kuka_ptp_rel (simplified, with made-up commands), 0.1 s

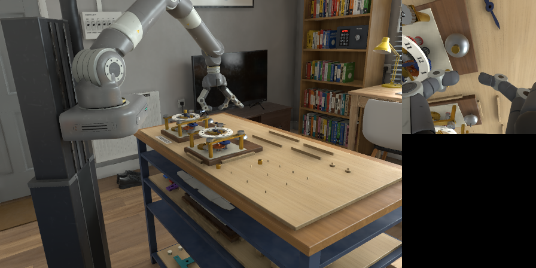R joints -57 49 -1 79 -18 62 25, 417 540 119, 1 -3 -100, 96 27 0, 33, tips 0 -29 158, 30 125 157, 0 27 160, -30 123 159. Torso joints 835. Base. Camera 357 -942 461, -1 95 -30, 100 -1 -5

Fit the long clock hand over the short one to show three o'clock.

PTP_REL {A1 0.15, A2 2.48, A3 1.69, A4 -4.20, A5 -2.50, A6 2.16, A7 -7.61}
